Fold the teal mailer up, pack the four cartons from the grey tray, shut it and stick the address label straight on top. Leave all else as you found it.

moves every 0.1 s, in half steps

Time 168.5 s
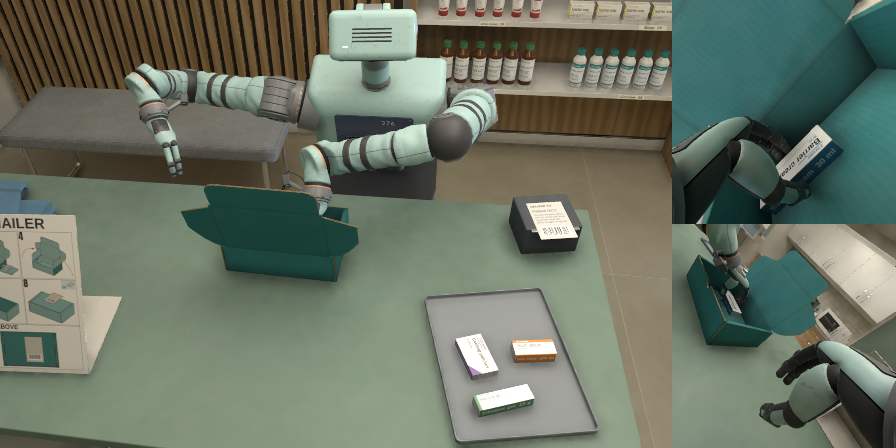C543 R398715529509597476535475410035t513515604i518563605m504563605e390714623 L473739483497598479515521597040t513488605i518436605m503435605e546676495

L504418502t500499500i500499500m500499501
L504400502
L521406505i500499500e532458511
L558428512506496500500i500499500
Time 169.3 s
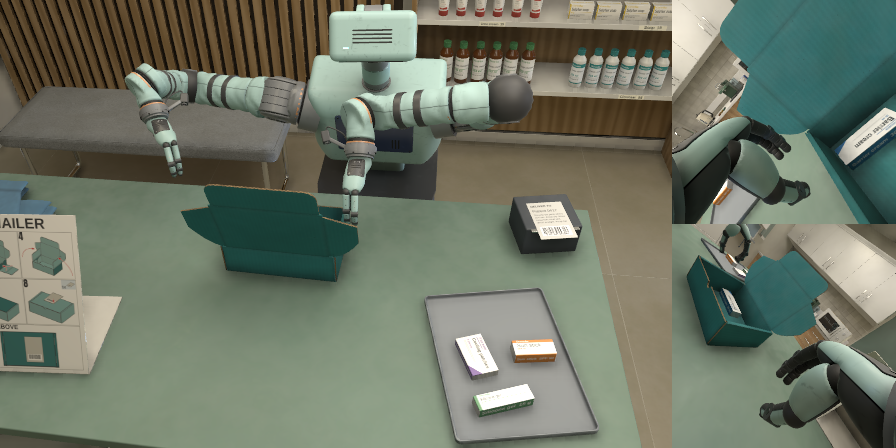C543 R399715529509597476535474410035t513515604i518563605m504563605e390714623 L501716487497599487510514599041t513488605i518435605m503434606e572659499

L622502491510492496500e616516505
L620502468510494496500
L618500454510494496500
L615500445510494496500
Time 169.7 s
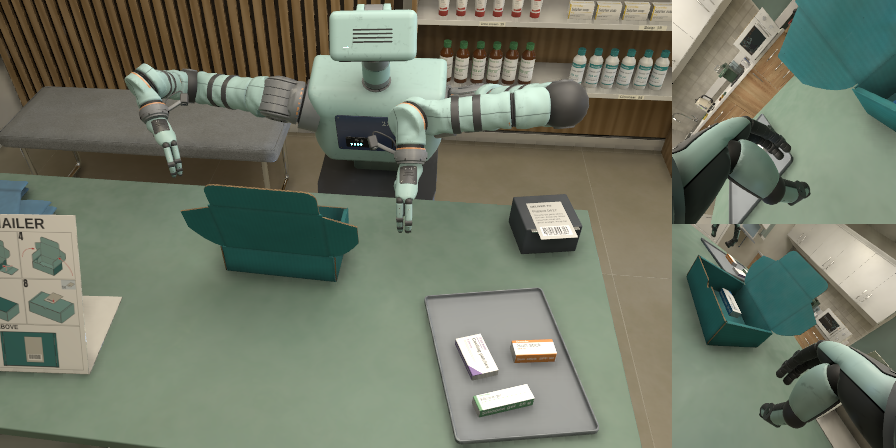C543 R399715529509597476535474410035t513515604i518563605m504563605e390714623 L527717480499600494506506600041t513488605i518435605m503434606e600664502

L610500439509494498500
L606500435509496498500
L601502426506496497500
L588506416
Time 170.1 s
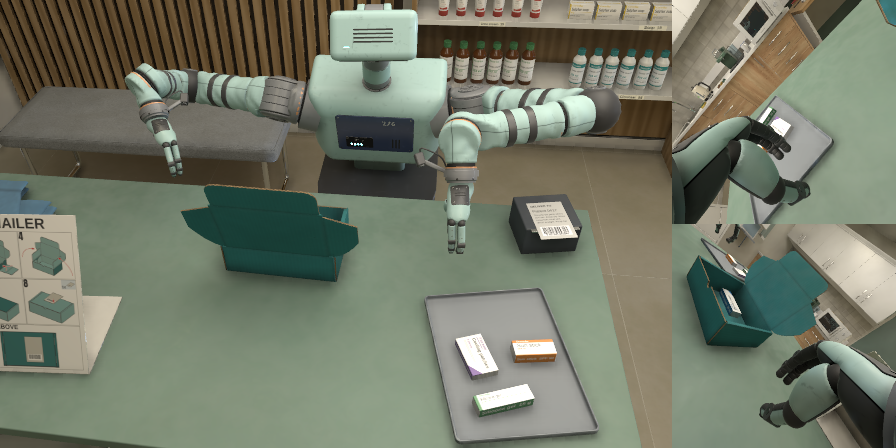C543 R399715529509597476535474410035t513515604i518563605m504563605e390714623 L547717466500600499503501600041t513488605i518435605m503434606e620674511

L577508407501496499500
L572510401
L566512398497498500500
L565512397497496500500
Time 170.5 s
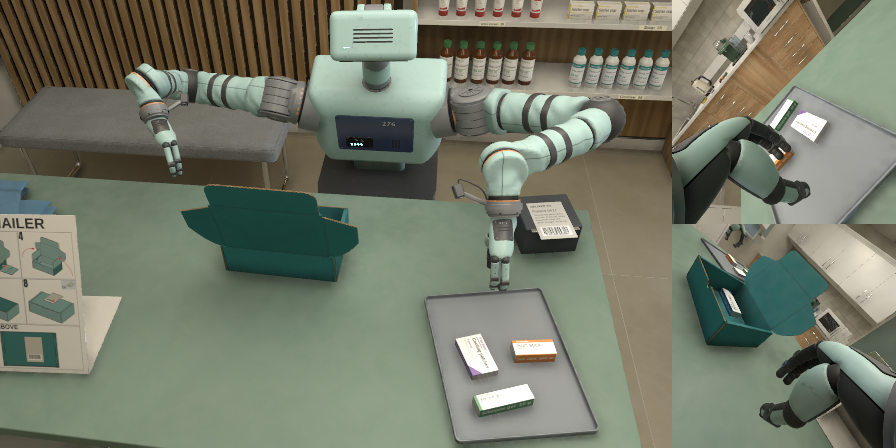C543 R399715529509597476535474410035t513515604i518563605m504563605e390714623 L565720442500600501501499600041t513487605i518435605m503434606e624680512

L565512397
L565512397497498500500
L556520410497498500500
L538534438
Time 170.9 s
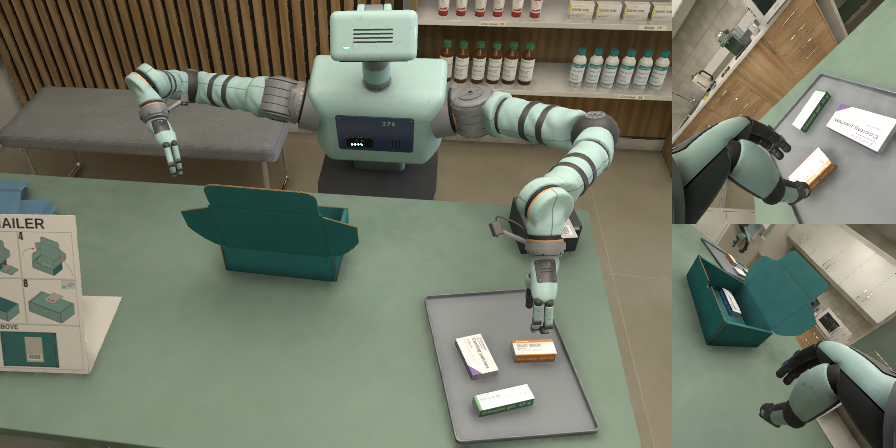C543 R399715529509597476535475410035t513515604i518563605m504563605e390714623 L578725421500600501499499600041t513487605i518435605m503434606e620685506

L520534465
L508516488497498500500
L500502500
hold
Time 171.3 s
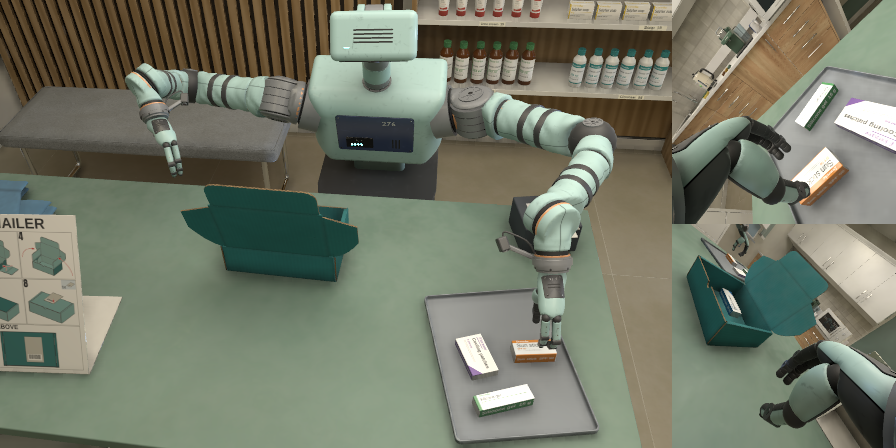C543 R399715529509597476535475410035t513515604i518563605m504563605e390714623 L580728418500600500498500600041t513487605i518435605m503434606e619688504

hold
hold
hold
L499498501
hold
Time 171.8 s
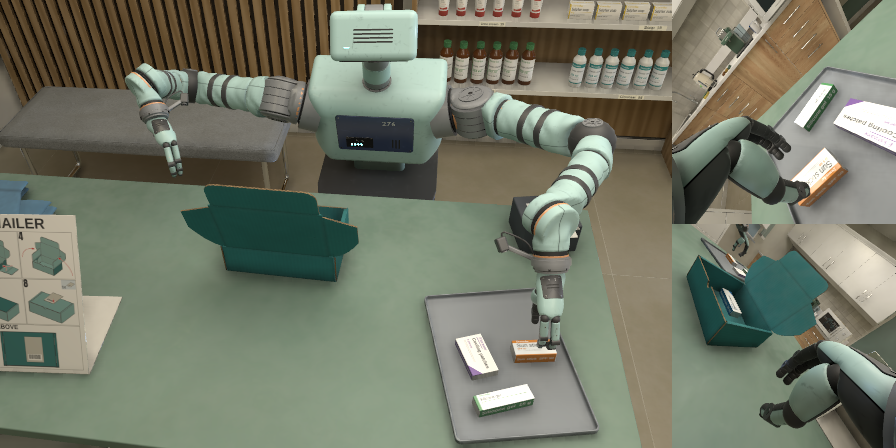C543 R399715529509597476535475410035t513515604i518563605m504563605e390714623 L579729418500600500498500600041t513487605i518435605m503434606e619688504

hold
hold
L503518503t500504500i500495500m500495500
L503538503500498500500
L501544501t500504500e499514496
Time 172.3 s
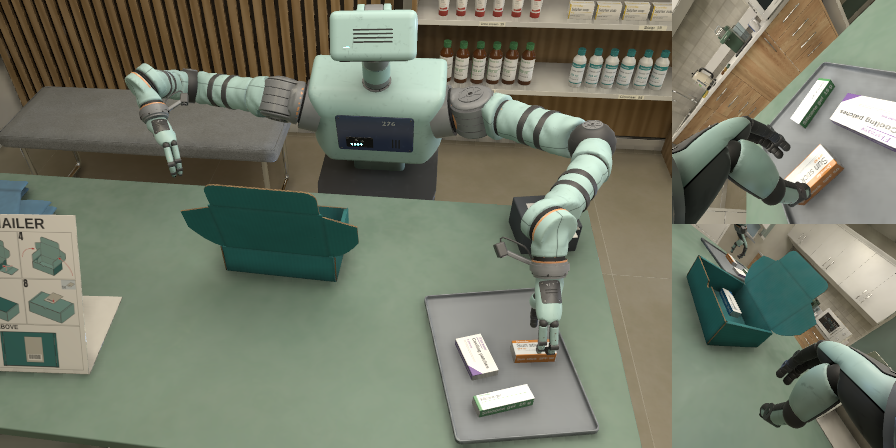C543 R399715529509597476535475410035t513515604i518563605m504563605e390714623 L579732418500600500498500600044t513489605i518432605m503432606e619690504

L501540501e497512494
L501534501e497514494
L503528503e497514494
L503516503e497506497
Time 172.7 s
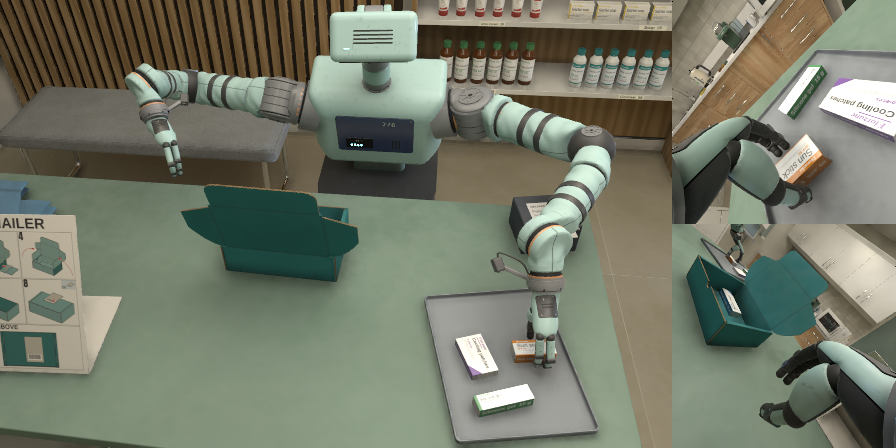C543 R399715529509597476535475410035t513515604i518563605m504563605e390714623 L579741418500600500497500600049t513492605i518430605m503429606e620692504

hold
hold
hold
Lt500497500i500503500m500503500
Lt500495500i500505500m500505500
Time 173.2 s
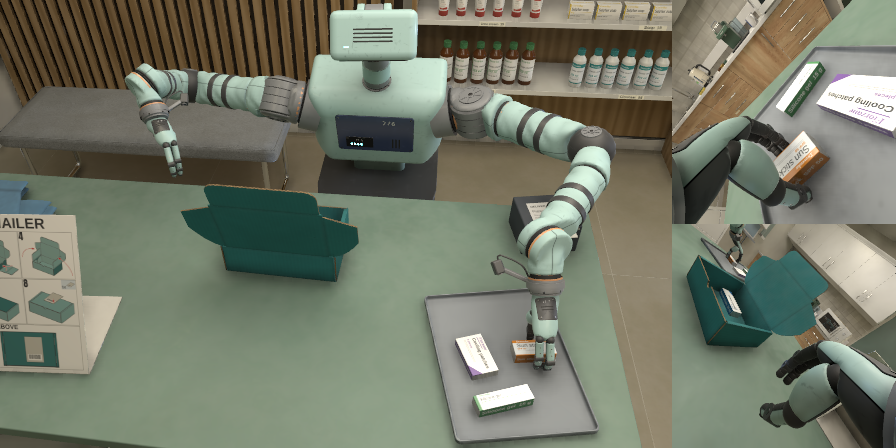C543 R399715529509597476535475410035t513515604i518563605m504563605e390714623 L580743418500600500497500600049t513491605i518430605m503430606e620692504

L500496503i500505500m500505500
Lt500495500i500505500m500506500
Lt500496500i500505500m500506500
Lt500496500i500505500m500506500
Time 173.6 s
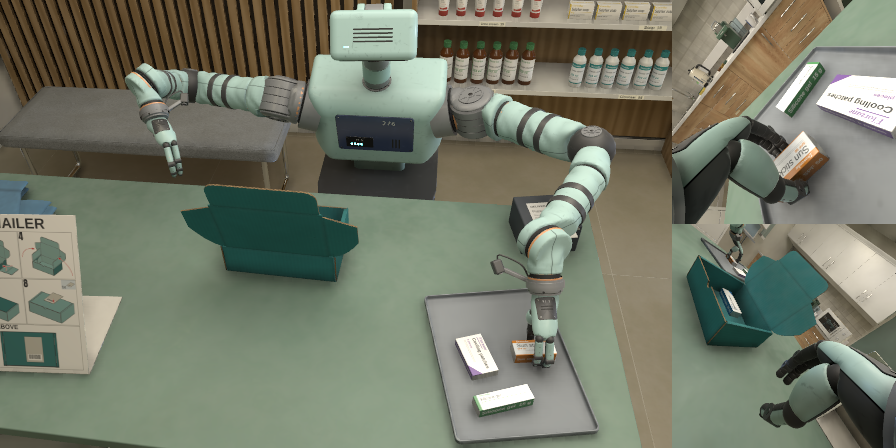C543 R399715529509597476535475410035t513515604i518563605m504563605e390714623 L579743418500600500497500600038t513486605i518436605m503436606e620692504

Lt500496500i500505500m500506500
Lt500496500i500505500m500506500
Lt500500499i500505500m500501499
Lt500493499i500503500m500502499
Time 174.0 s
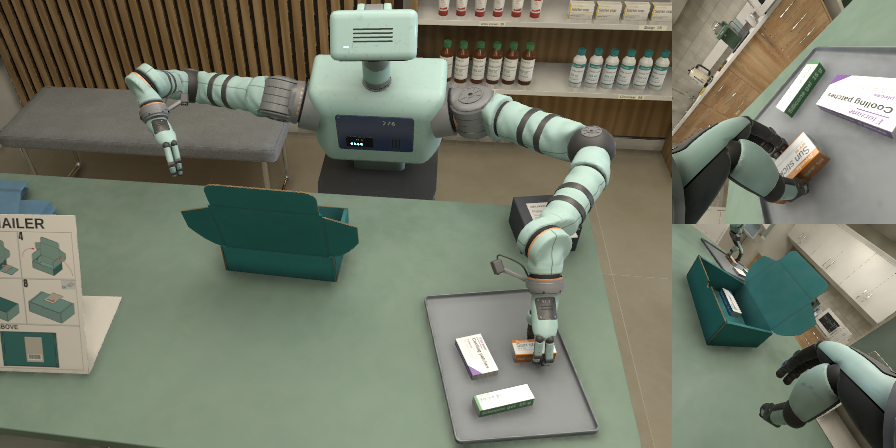C543 R399715529509597476535475410035t513515604i518563605m504563605e390714623 L579742418500600500497500600031t513485605i518441606m503441606e620692504

Lt501486497i500506498m500504498
Lt501481496i500508497m500506498
L501490501i499509497
L501460501t501483496i499510497m501507498
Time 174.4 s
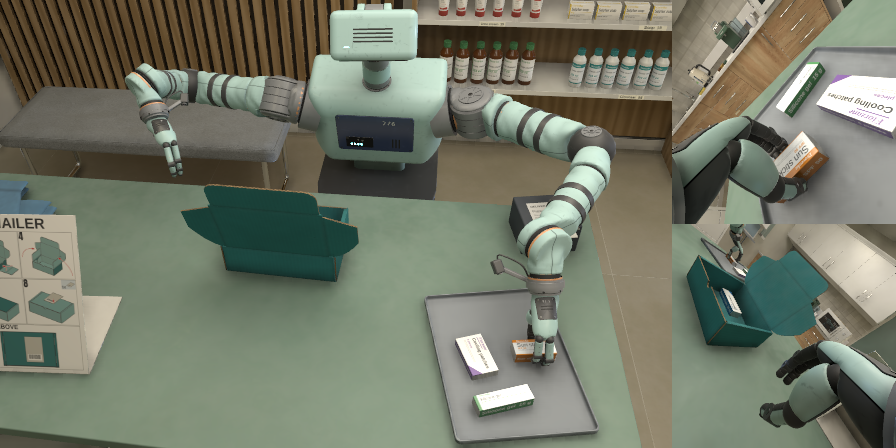C543 R399715529509597476535475410035t513515604i518563605m504563605e390714623 L579742418500600500497500600029t513483604i518441605m503441605e620692504

L500426506
L489410521499500501500i500510498
L476408539499502501500
L459432568497504500500
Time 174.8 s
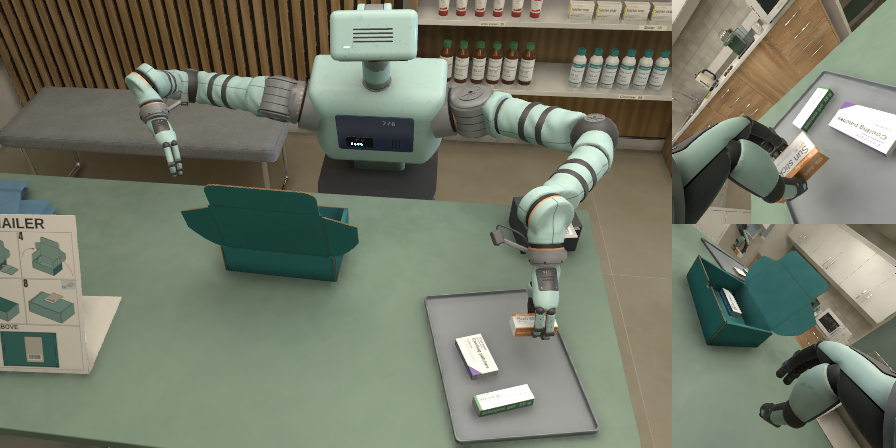C543 R399715529509597476535475410035t513515604i518563605m504563605e390714623 L578727420500600499498501600029t513483604i518442605m504441605e620685506

L441460592497506500500
L435476603499506501500
L432480606500506500500
L432480606500508500500
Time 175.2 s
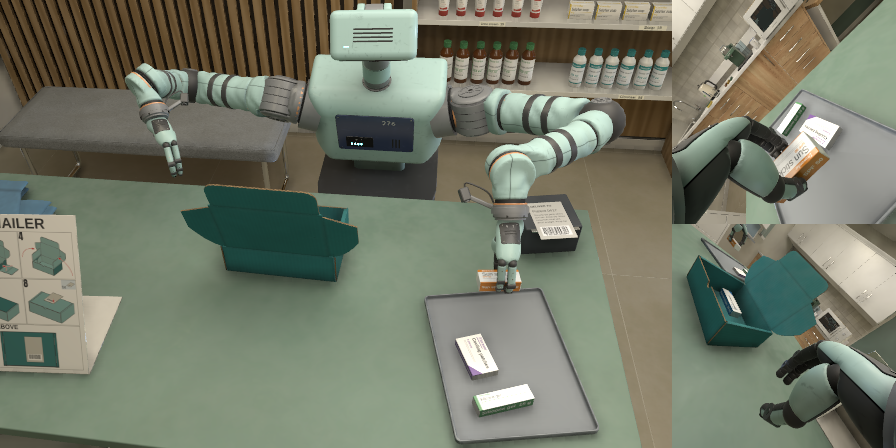C543 R399715529509597476535475410035t513515604i518563605m504563605e390714623 L563718443500600496502504600029t513483604i518442605m504441605e624680512

L431482605499508501500
L425484602499508501500e482472495
L417488596500508500500e464466482
L406492584500508500500
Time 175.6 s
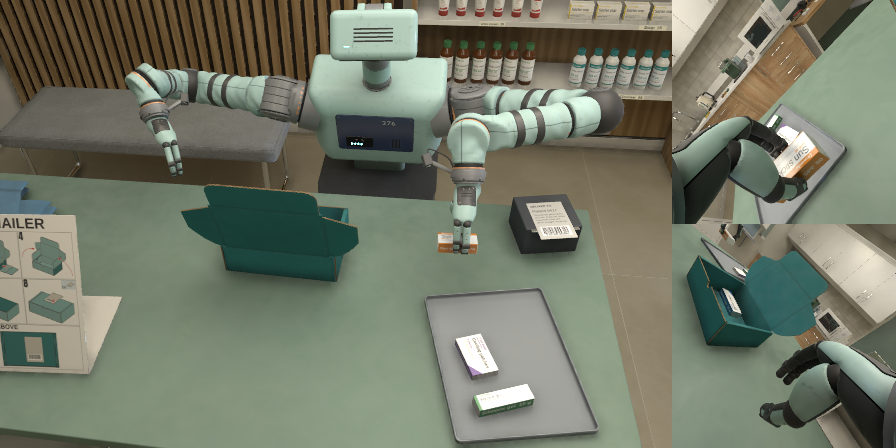C543 R399715529509597476535475410035t513515604i518563605m504563605e390714623 L546715464499600494508506599029t513483604i518442605m504441605e621674511

L398494575499508501500
L394496568499510501500
L393498566499510501500
L391498559497510503500
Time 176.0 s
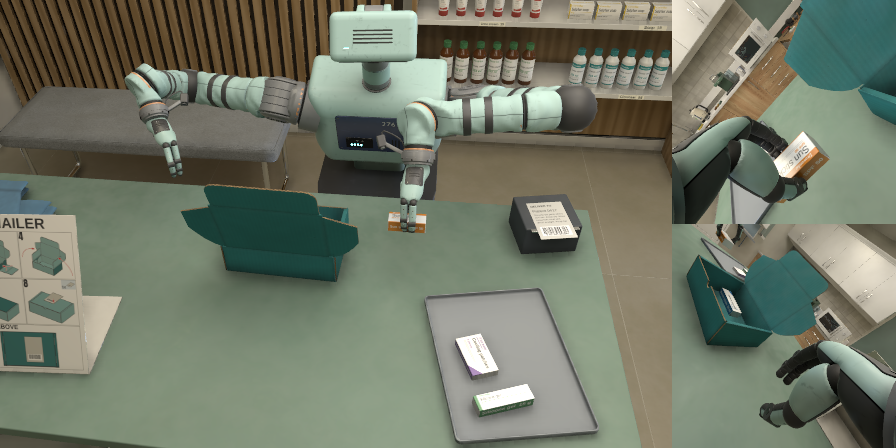C543 R398715529509597476535475410035t513515604i518563605m504563605e390714623 L523715479499600492514508599029t513483604i518442605m504441605e602666502

L389498551497510503500
L384498536497510503500
L380498521494512503500
L378498509494514503500
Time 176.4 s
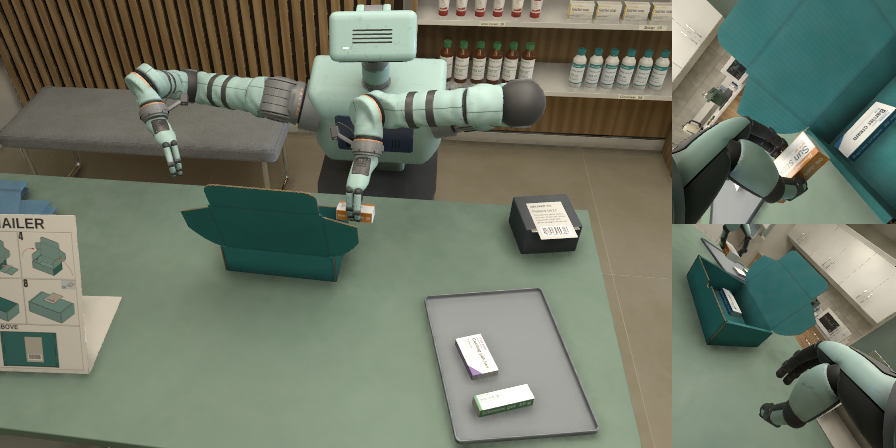C543 R398715529509597476535475410035t513515604i518563605m504563605e390714623 L497715487498599489522511597029t513483604i518442605m504441605e575661498

L377498502496514504500
L380498499494514505500
L380498499493514504500e398538501
L377498499493514504500
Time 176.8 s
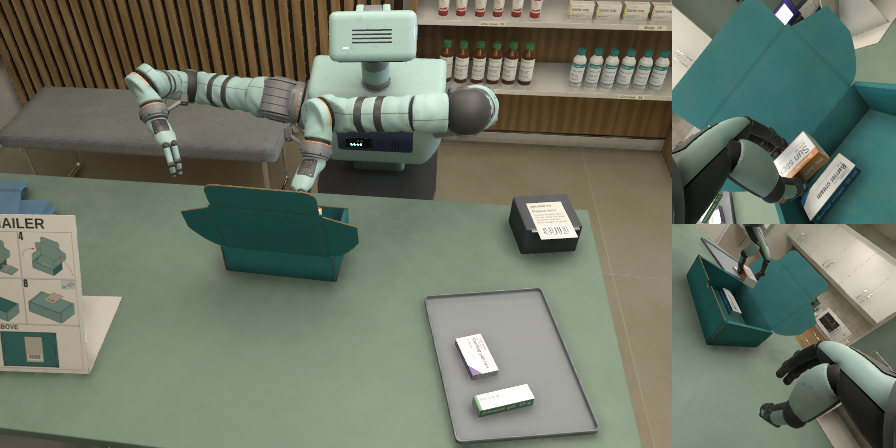C543 R398715529509597476535475410035t513515604i518563605m504563605e390714623 L469715487496599486531515594029t513483604i518442605m504441605e551665499

L381500498494514505500
L405512498494510505500
L435518497496508504500
L469512499
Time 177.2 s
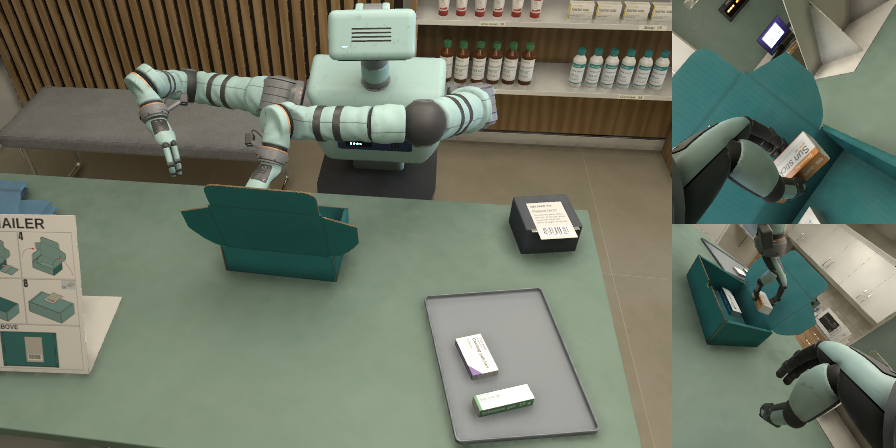C543 R398715529509597476535475410035t513515604i518563605m504563605e390714623 L447718487494598483538518591029t513483604i518442605m504441605e533673503

hold
hold
L503496500
L501496501499500501500
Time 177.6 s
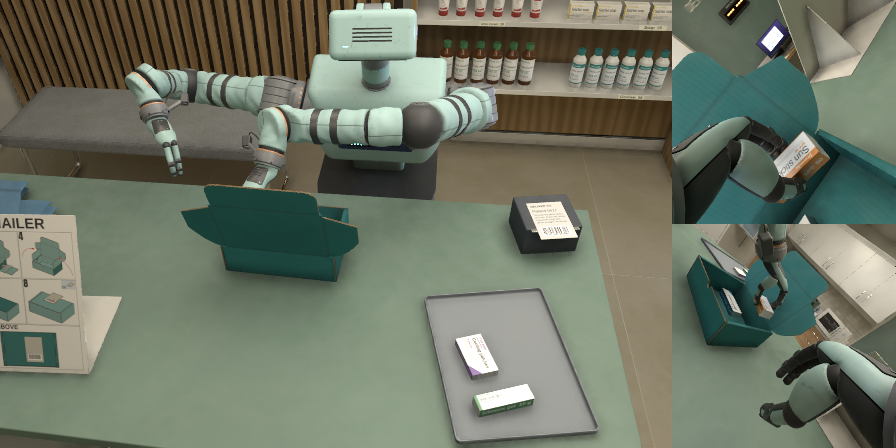C543 R399715529509597476535475410035t513515604i518563605m504563605e390714623 L446718487493598483539519590029t513483604i518442605m504441605e533674503

Le496522493
L503496500e496536487
L503508500500498500500t502483496e493538490
L503538503500488500500e480536499
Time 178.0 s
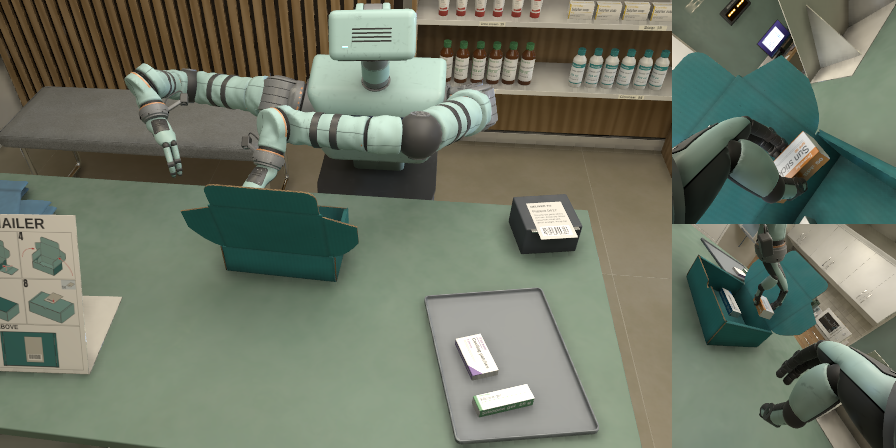C543 R398715529509597476535475410035t513515604i518563605m504563605e390714623 L446719487493598482538519591029t513483604i518442605m504441605e532680501

L501568504500478500500e472556502
L501584504499478501500e470572500
L503584503499482501500e477566502
L503564503
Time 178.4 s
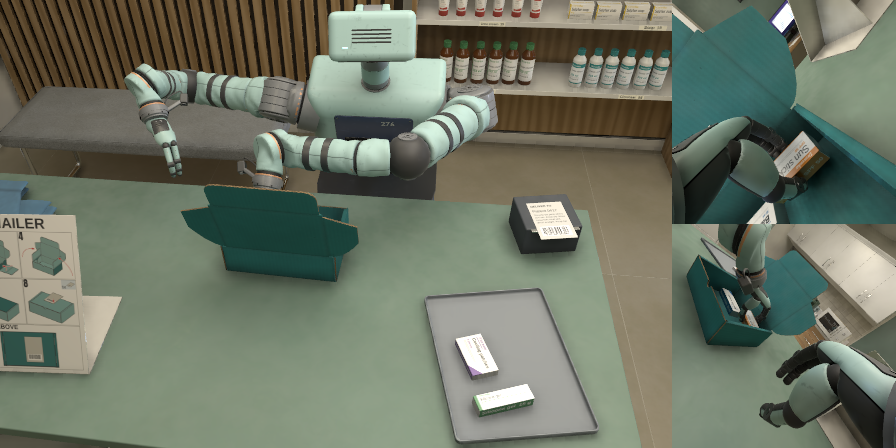C543 R398715529509597476535475410035t513515604i518563605m504563605e390714623 L446737487495598481524519595029t514483604i518442605m504441605e527692501

L503540503
L503516503500498500500
hold
hold
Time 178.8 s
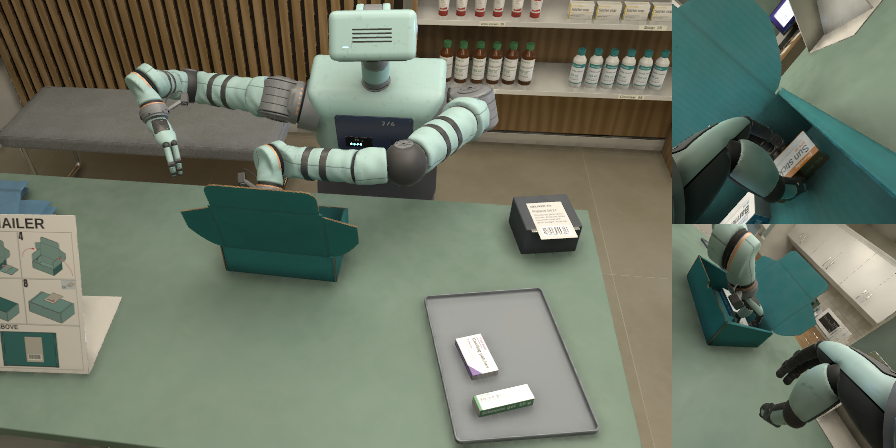C543 R398715529509597476535475410035t513515604i518563605m504563605e390714623 L446742487496598481522519596029t514482604i518441605m504441605e526695501

Lt501485497
Lt500493499i500504499m500503499
Lt500501500i500499500m500499500
Lt500501500
Lt500502500i500499500m500498500
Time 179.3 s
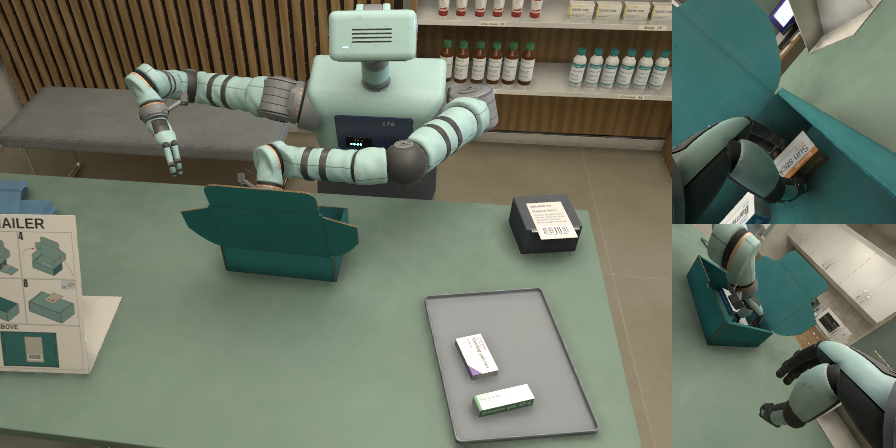C543 R398715529509597476535475410035t513515604i518563605m504563605e390714623 L446742487496598481522519596032t513484604i518440605m504440606e526696501

Lt500502500i500498500m500498500
Lt500504500i500496500m500496500
Li500495500m500494500
Lt500502500m500494499
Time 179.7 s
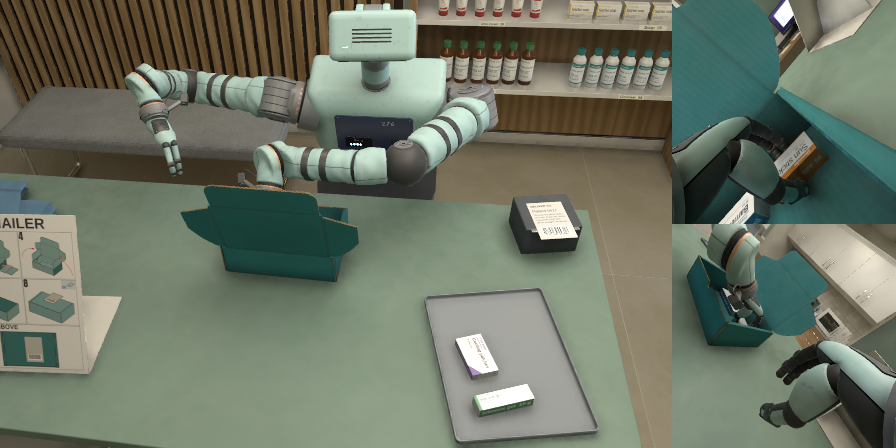C543 R398715529509597476535475410035t513515604i518563605m504563605e390714623 L446743487496598481522519596039t513487604i518436605m504436606e526696501

hold
Lt499499500
hold
Lm499499500
Lm499500500
hold
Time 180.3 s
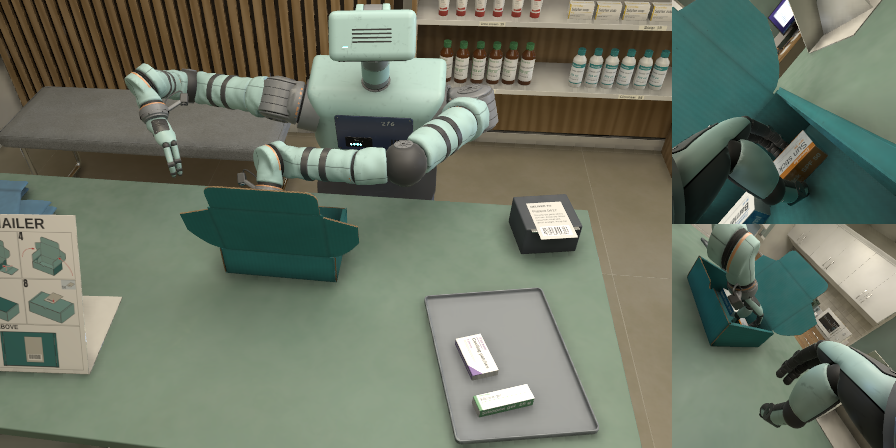C543 R398715529509597476535475410035t513515604i518563605m504563605e390714623 L446742487496598481522519596041t512487604i518434605m503432605e526695501

Lm500501501
L503494500
L504472502500502500500m500502500
L504440502500504500500
L514414501500512500500
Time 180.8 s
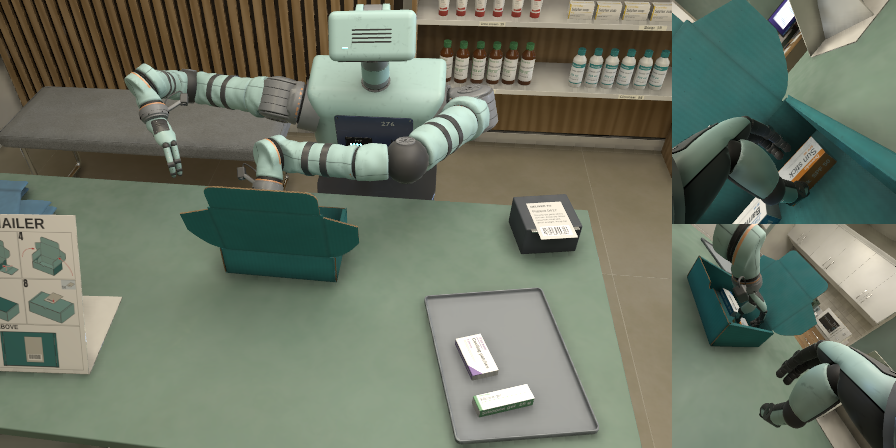C543 R398715529509597476535475410035t513515604i518563605m504563605e390714623 L446736487495598481523519595040t512487604i518434605m503434605e527692501

L526398498500522500500
L552406498500528497500
L581424499502532496500
L606448500503530492500
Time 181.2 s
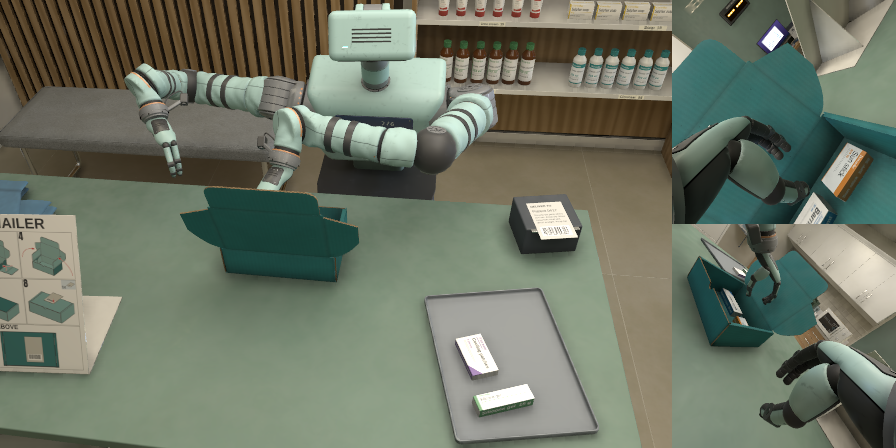C543 R398715529509597476535474410035t513515604i518563605m504563605e390714623 L457717486493598482542519589040t512487604i518434605m503434605e542683494

L622470502503524489500
L630480505503522489500
L630484505505522487500e625510482
L630486502505524487500e625520494
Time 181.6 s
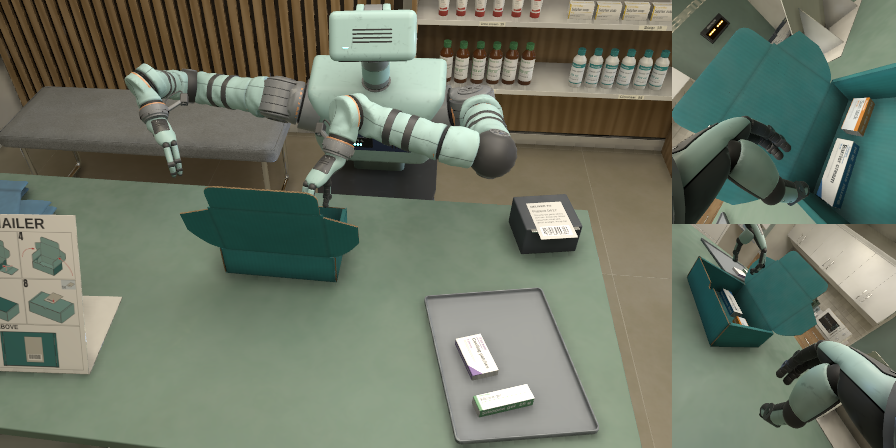C543 R398715529509597476535474410035t513515604i518563605m504563605e390714623 L480712487496599484557515580040t512487604i518434605m503434605e570683488

L632486498503524486500e629518507
L631488486502524487500e631530518
L624492467502526490500
L617494447500528492500
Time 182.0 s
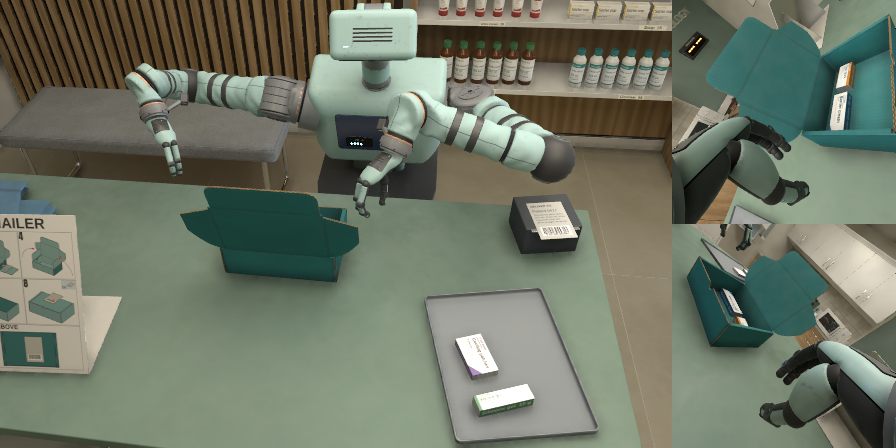C543 R398715529509597476535474410035t513515604i518563605m504563605e390714623 L509710485501599485573509568040t512487604i518434605m503434605e599690492

L610498431499530493500
L601502418497528494500e575558537
L590504406497526494500
L574508394499524496500
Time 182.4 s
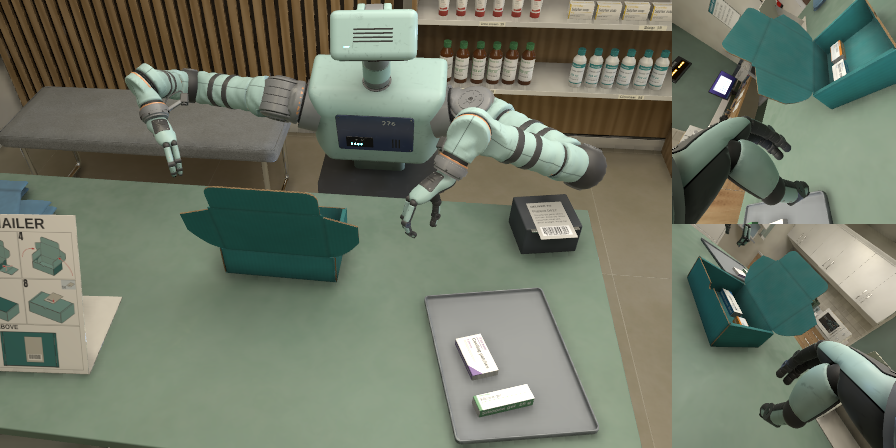C543 R399715529509597476535474410035t513515604i518563605m504563605e390714623 L534710465502599484588506548040t512487604i518434605m503434605e617701500

L558512386499520496500
L549516382499518493500
L543516379499518493500
L540514379497518494500
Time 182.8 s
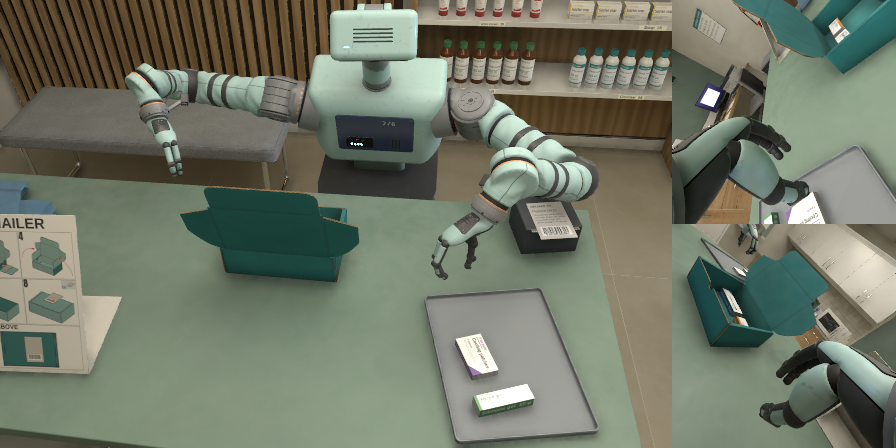C543 R399715529509597476535475410035t513515604i518563605m504563605e390714623 L544713443502599484593504535040t512487604i518434605m503434605e611706497

L542516380497518494500
L535528405497514494500
L521542437497508494500
L511532468497504497500
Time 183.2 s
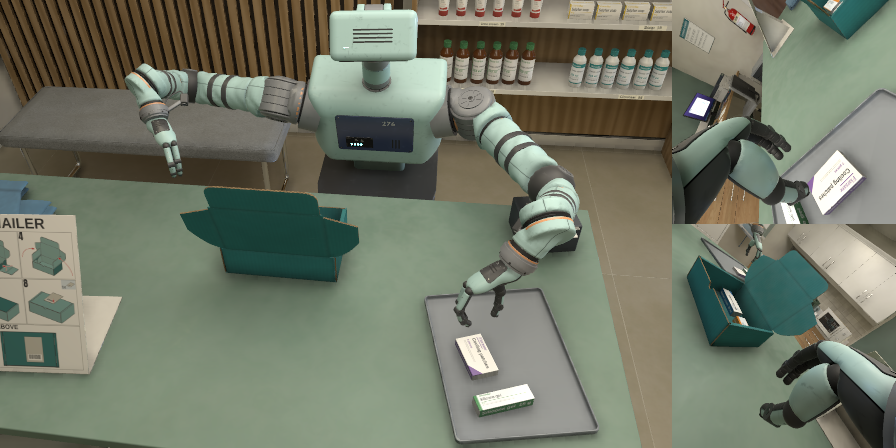C543 R398715529509597476535475410035t513515604i518563605m504563605e390714623 L553720418503599484597501523040t512487604i518434605m503434605e598706490

L505512490
hold
hold
hold
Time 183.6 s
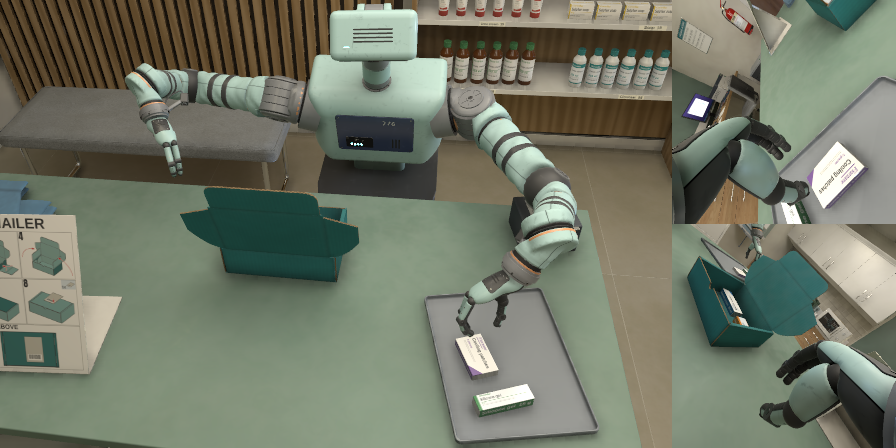C543 R399715529509597476535475410035t513515604i518563605m504563605e390714623 L553722416503599483598501522040t512487604i518434605m503434605e597706490

Le499492499
L500496503e507478502
Le513466505
Le511464503
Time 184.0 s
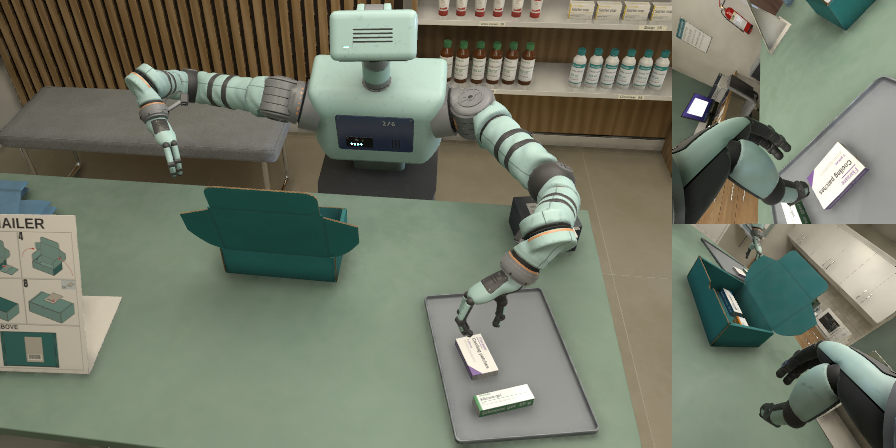C543 R398715529509597476535475410035t513515604i518563605m504563605e390714623 L553722416504598483598500522040t512487604i518434605m503434605e599702491

Le508462503
L501498501500500500500e504464504
Le501466504
L503496503e500474506
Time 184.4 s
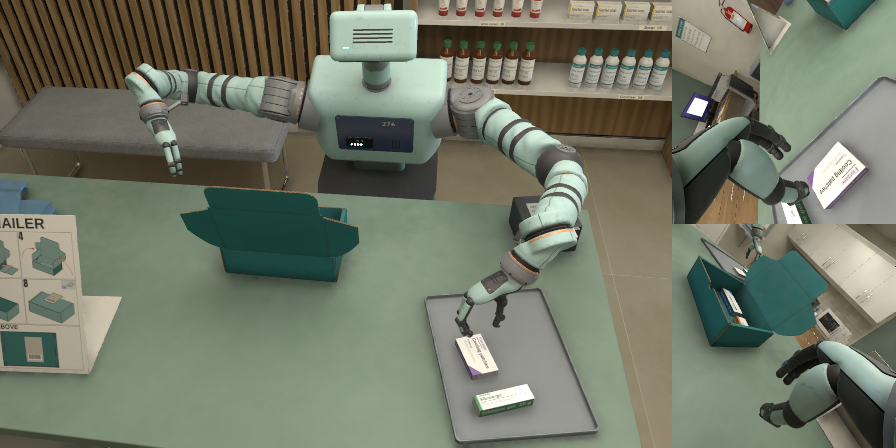C543 R399715529509597476535475410035t513515604i518563605m504563605e390714623 L553722416504598483598500522040t512487604i518434605m503434605e601694492

hold
hold
hold
hold
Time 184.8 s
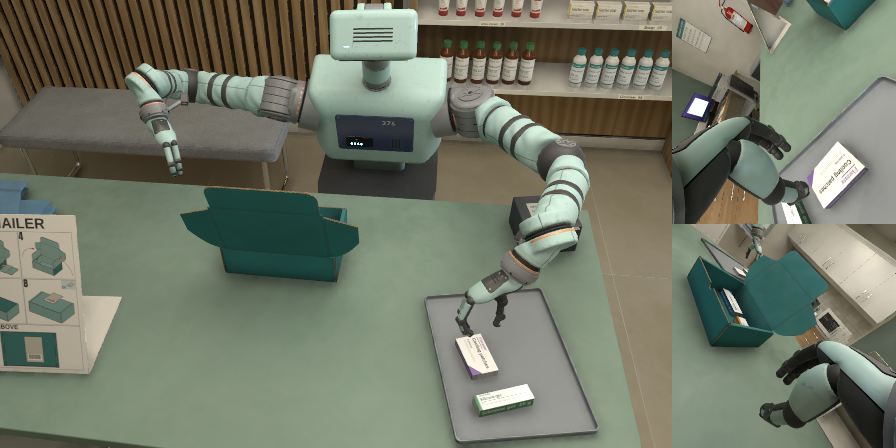C543 R399715529509597476535475410035t513515604i518563605m504563605e390714623 L553722416504598483598500522040t512487604i518434605m503434605e601692493

L501508501t500504500i500496500m501496500
L500518503t500510500i500491500m501490500
L501520504t500513500i500488500m500488500
L503520503
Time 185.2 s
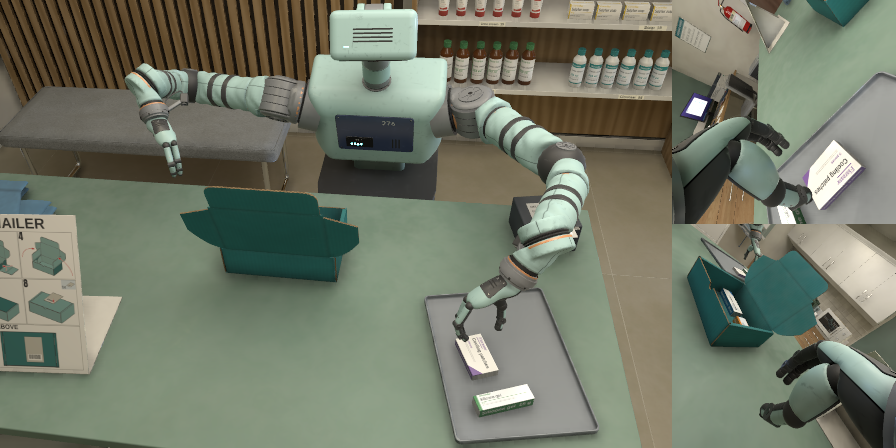C543 R399715529509597476535475410035t513515604i518563605m504563605e390714623 L553725416504598483598500522056t512495605i518426606m504426605e602694493

L501522501
L500522503m500498500
L500520503
L500520503
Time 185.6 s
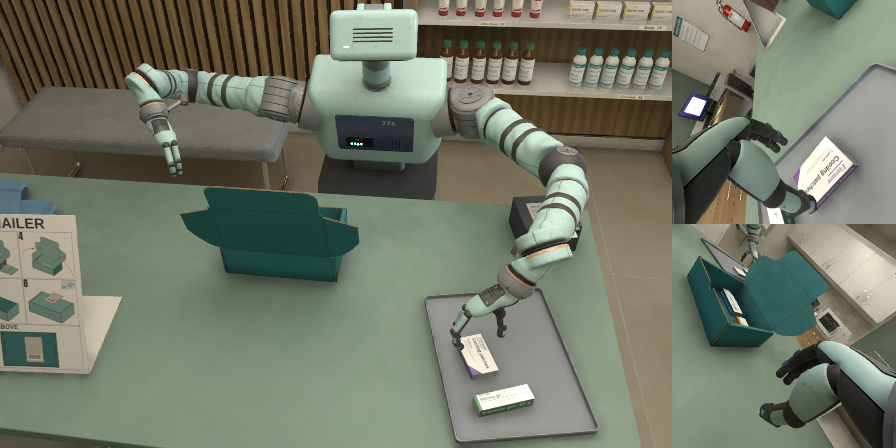C543 R399715529509597476535475410035t513515604i518563605m504563605e390714623 L553730416504598483598500522066t512500604i518422606m503422605e603697493

L500520503
L501522501
L501524501
L501528504
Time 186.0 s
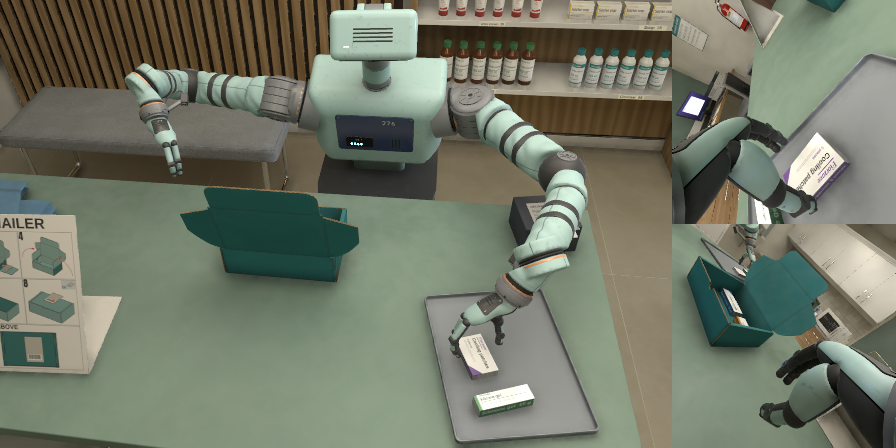C543 R399715529509597476535475410035t513515604i518563605m504563605e390714623 L552736416504598483598500522066t512500604i518422606m503421605e603699493

L501534504
L501532501
L501520501
hold
